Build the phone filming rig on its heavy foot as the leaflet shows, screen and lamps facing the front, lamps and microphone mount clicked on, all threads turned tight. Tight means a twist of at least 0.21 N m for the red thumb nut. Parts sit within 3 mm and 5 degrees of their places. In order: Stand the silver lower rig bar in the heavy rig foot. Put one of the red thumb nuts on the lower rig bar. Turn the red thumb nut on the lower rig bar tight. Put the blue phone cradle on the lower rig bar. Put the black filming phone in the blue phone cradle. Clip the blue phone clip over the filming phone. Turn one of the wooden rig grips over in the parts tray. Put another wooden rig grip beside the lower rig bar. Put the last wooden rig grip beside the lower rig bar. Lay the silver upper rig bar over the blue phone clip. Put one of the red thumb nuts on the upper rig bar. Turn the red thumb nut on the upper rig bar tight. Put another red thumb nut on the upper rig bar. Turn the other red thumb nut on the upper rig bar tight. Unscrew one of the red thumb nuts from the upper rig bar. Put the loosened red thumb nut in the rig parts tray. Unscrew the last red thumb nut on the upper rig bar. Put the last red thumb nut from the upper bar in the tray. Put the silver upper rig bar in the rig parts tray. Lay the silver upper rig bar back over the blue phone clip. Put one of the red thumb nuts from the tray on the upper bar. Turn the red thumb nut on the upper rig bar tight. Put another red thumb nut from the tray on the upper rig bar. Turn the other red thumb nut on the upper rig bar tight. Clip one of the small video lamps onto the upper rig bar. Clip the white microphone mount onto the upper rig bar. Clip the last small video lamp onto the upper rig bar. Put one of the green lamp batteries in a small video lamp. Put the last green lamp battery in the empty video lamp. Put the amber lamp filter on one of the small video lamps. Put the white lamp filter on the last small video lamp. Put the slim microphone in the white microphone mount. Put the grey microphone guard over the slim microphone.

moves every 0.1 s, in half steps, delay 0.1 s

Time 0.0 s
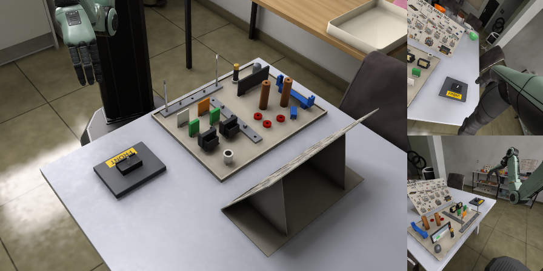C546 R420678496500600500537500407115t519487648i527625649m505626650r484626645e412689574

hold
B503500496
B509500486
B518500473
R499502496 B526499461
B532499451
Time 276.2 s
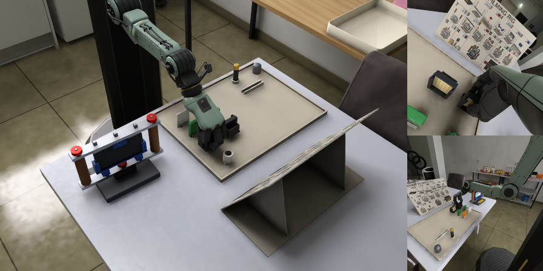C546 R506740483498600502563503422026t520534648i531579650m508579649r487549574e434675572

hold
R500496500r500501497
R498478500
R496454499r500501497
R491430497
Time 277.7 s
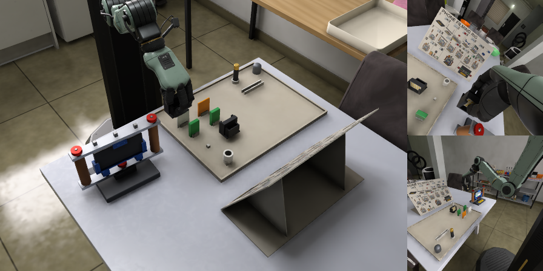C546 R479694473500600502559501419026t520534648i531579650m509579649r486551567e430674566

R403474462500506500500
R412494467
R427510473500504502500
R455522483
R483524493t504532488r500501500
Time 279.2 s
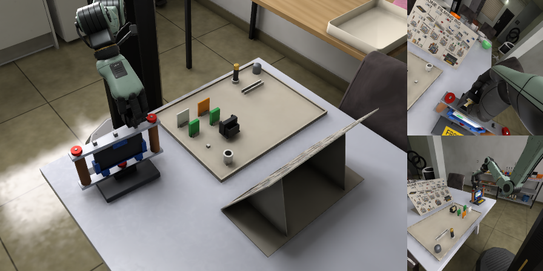C546 R453695463500600501554501416026t520534648i531579650m509579649r486552567e423674563

R500518500
R500520500
R500520500
R500526500
R500530500502500500500
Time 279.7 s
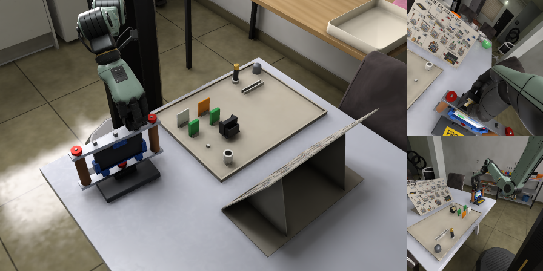C546 R453698463501600500554500416026t520535648i531579650m509579649r486552567e423674564

R500530500
hold
R500518500
R500508500
R500500500
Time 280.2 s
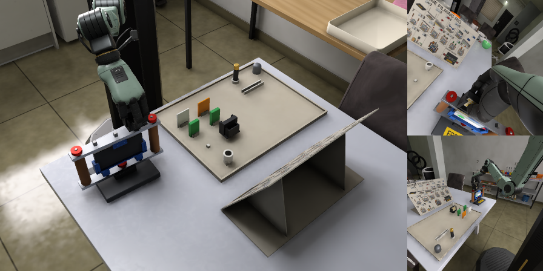C546 R453698463501600500554500416026t520534648i531579650m509579649r486552567e423674564

R498496502
R498494502
hold
hold
R500500500
R500498500
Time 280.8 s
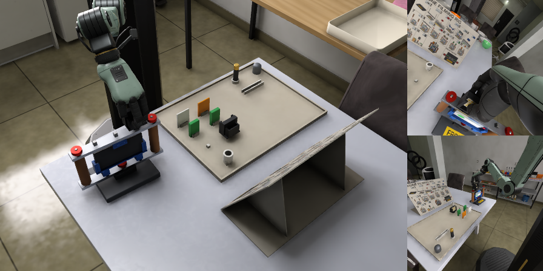C546 R453698463501600501554500416026t520534648i531579650m509579649r486552567e423674564

R500488500
R500476500
R500476500
R500484500
R500492500
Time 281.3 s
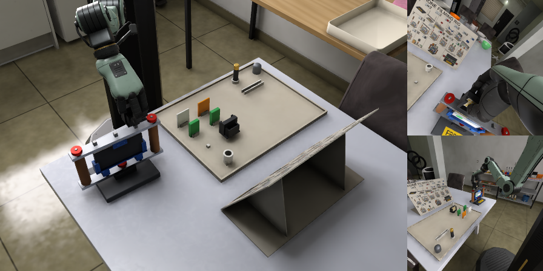C546 R453693463501600501554500416026t520534648i531579650m509579649r486552567e423674562

hold
hold
R500506502500498500500
R500512502
R500516502
R500516500500500498500
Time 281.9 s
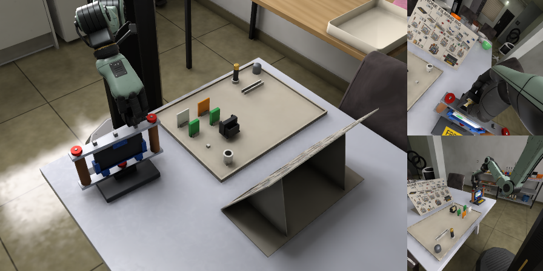C546 R453694463501600501555500417026t520534648i531579650m509579649r486552567e423674563

R500520500
R500522500
R500520500
R500524502
R500532502
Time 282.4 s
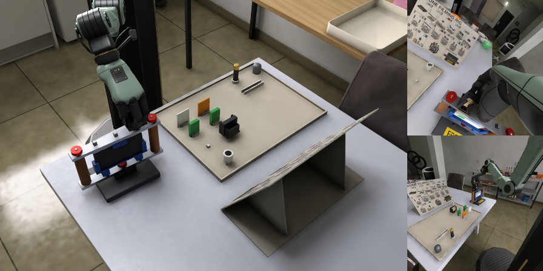C546 R453698463502600500555499417026t520534648i531579650m509579649r486552567e423674564

R500538502
hold
hold
R500524500
R500512500
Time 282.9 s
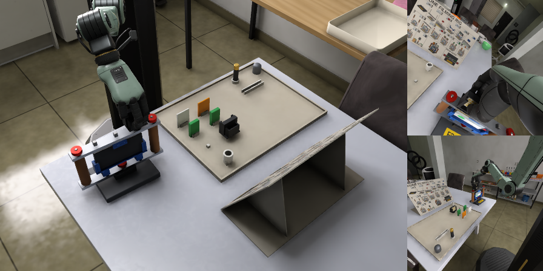C546 R453699463502600499555498417026t520534648i531579650m509579649r486552567e423674565

R500502502
R500494502
R500494502
R500494500
hold
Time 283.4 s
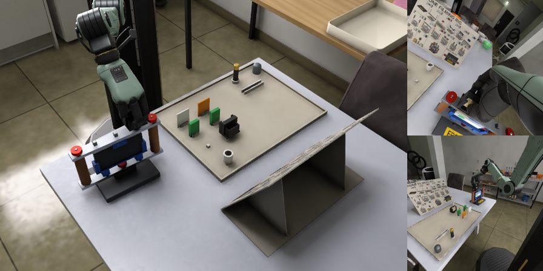C546 R453698463502600501555500417026t520534648i531579650m509579649r486552567e423674564

hold
R500486500
R500476502
R500476502
R500482500
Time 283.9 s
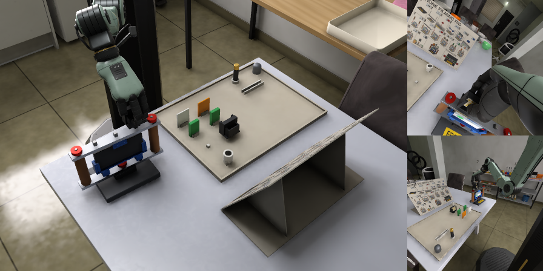C546 R453695463502600501555500417026t520534648i531579650m509579649r486552567e423674563

hold
R500498500
hold
hold
hold
R511486504
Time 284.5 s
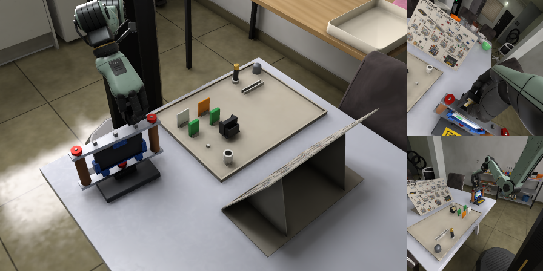C546 R453692464502600501555500417026t520534648i531579650m509579649r486552567e423674562

R528476510500498500500
R554480520
R575494529500496500500
R588508535502496500500
R593520536502496500500
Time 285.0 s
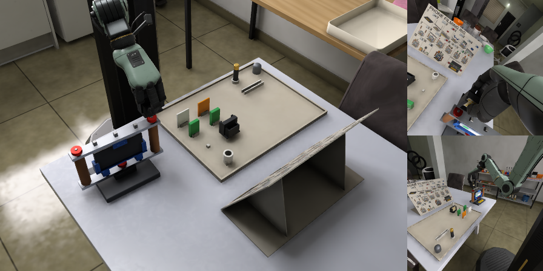C546 R466689469501600501557500418026t520534648i531579650m509579649r486552567e426674563

R590532535500496498500
R588540533500496498500
R584550532500496498500
R578560531500496498500
R569572526
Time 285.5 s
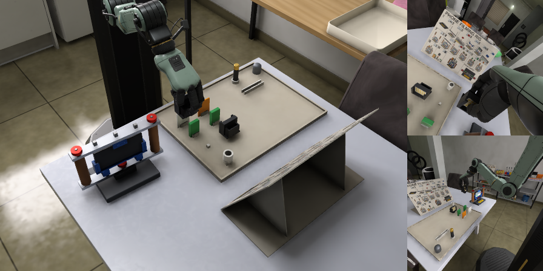C546 R491700478501600502560501420026t520534648i531579650m509579649r486552567e431675568

R558580522500498498500
R545588519
R534592513500498498500
R522586509
R511574504
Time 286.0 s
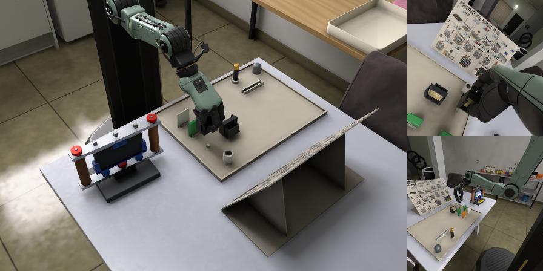C546 R505724483501600502561501421026t520534648i531579650m509579649r486552567e433676573

R502554502
R500534500
R498516498
hold
hold
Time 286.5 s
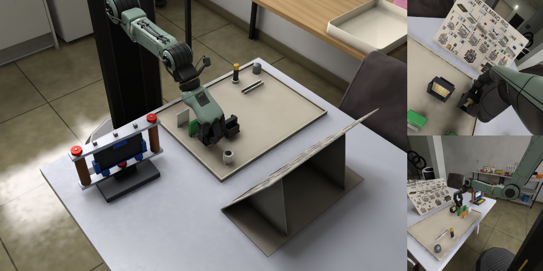C546 R506734483502600502561500421026t520534648i531579650m509579649r486552567e432676573

R500500500
hold
R500504500498500500500
R500508500496498501500
R500510502
R500510500498500500500
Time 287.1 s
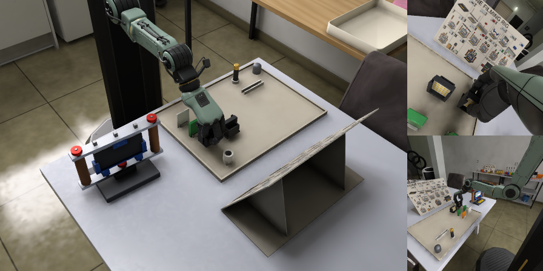C546 R506736483502600500562499422026t520534648i531579650m509579649r486552567e432676574

R498512500
R498514500
R500516500
R500514500
hold
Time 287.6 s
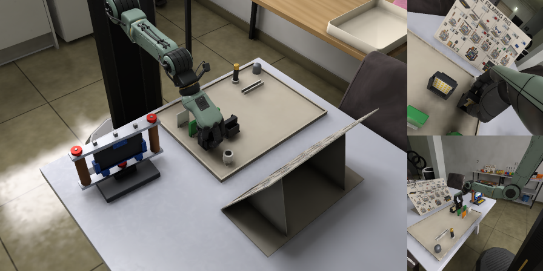C546 R505739483502600500562499421026t520534648i531579650m509579649r486552567e432676574

hold
R500500500
hold
Rt502525492i498488496m499488495
Rt501508498i499496499m500496499
Rt500499500i500501500m500501500
hold
Ri500501500
Rt500500499m500501500
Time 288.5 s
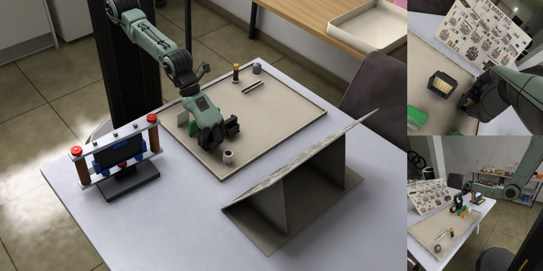C546 R505740483502600500562499421030t520532648i531581650m509581650r486552567e432676574

Rt500498500i500503500m500503500
Rt500493500i500506500m500507500r500498503
Ri500505500r501497507
Rt500496501m499502500r501497508
Rr500499507
Rr500500505
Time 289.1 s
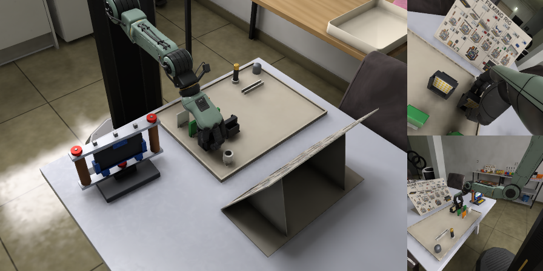C546 R505740483502600500562499421043t519525648i531587650m508587650r487548575e432676574

hold
Rr500500502
hold
hold
R500490500e500490500
R500476500e500474500
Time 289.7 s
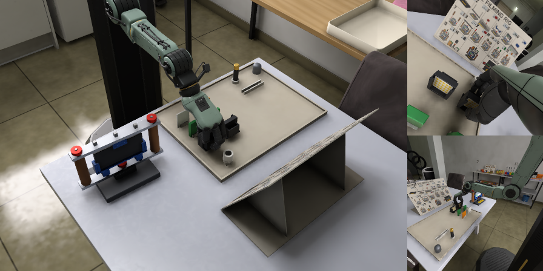C546 R505740483502600500562499421043t519525649i531587650m508587650r486549579e432676574

R500460500e500462500
R500450500e500458500
R500448500e500458500
R500456500e500460500
R500462500e500462500
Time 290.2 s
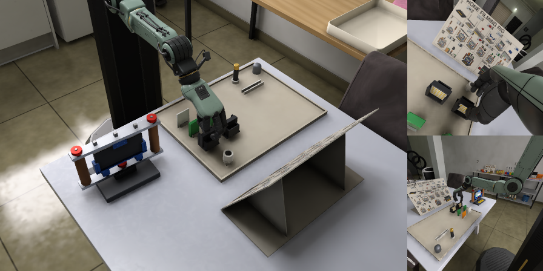C546 R506727483502600500562499421043t519525649i531587650m508587650r486549579e432666574

R500462500e500462500
R500470500e500460500
R500486500e500472500
hold
hold
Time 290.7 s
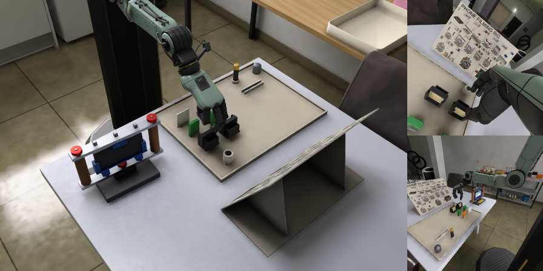C546 R506720483502600500562499421043t519525649i531587650m508587650r486549579e432656574

hold
hold
R492482499500506500500
R486464498500512500500
R475458494500522500500
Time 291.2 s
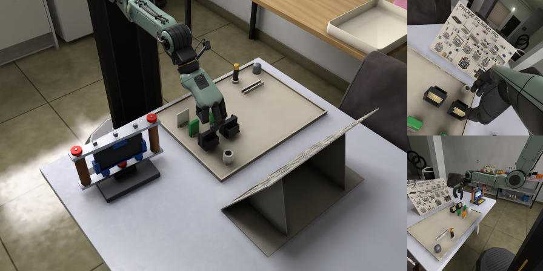C546 R504718483502600500559499420043t519525649i531587650m508587650r486549579e432657574

R466460491500530500500
R462464490500534500500
R460468488500536502500
R458472488500536502500
R458476490500536502500
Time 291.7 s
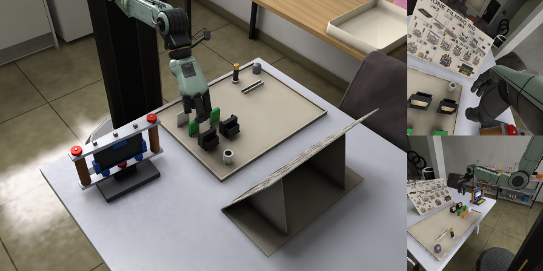C546 R495708480502600499533498406043t519525649i531587650m508587650r486549579e430657578

R458478490500536502500
R458478488500536502500
R458480488500538502500
R458480488500538502500
R460482488500536502500
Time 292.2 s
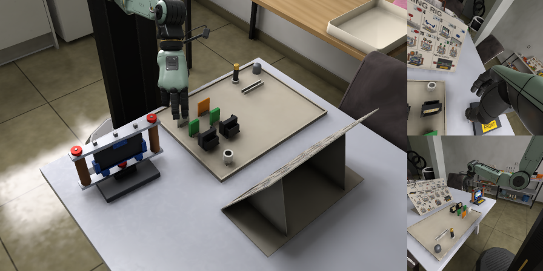C546 R483702478501600499498499400043t519525649i531587650m508587650r486549579e429657578

R458486488502536502500
R458488488502536502500
R460488488500536502500
R460490488500536502500
R460494488500536502500
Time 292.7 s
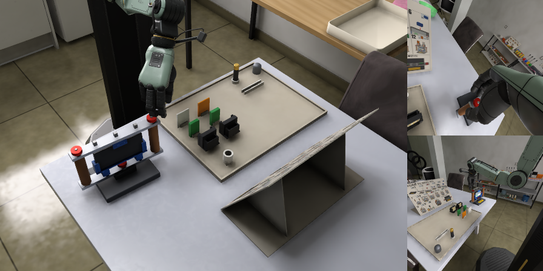C546 R471698475501600499464499407043t519525649i531587650m508587650r486549579e430657576

R462500490500532502500
R471506492500526502500
R481512495500516500500
R491518497500508500500
R496514501
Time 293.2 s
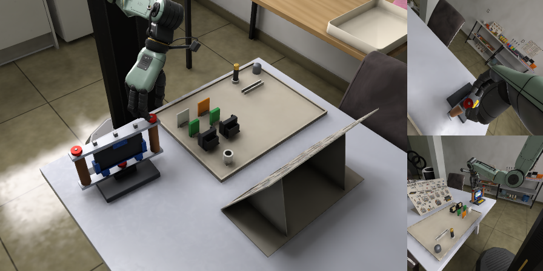C546 R463699472501600499443500418043t519525649i531587650m508587650r486549579e432656572

hold
R500500500
hold
R500502500t500502500i500498500m500499500
R500514500i500499500m501500500
R500524500t501509498i499496499m500496499r500500499
R500524500t500502500i500498500m500499500r500500501
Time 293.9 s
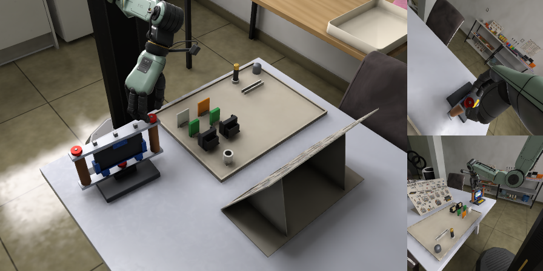C546 R463702472500600499442500418040t520527649i531586650m508586650r486549579e432656573

R500518500t500501500i500499500r500500501
R500510500t500508498i500496499m500496499r500500498
Rt499500500i500499500m500499500r500500499
Rt500502500i500499500m500499500
Rt501508499i500497500m500497500r500500498
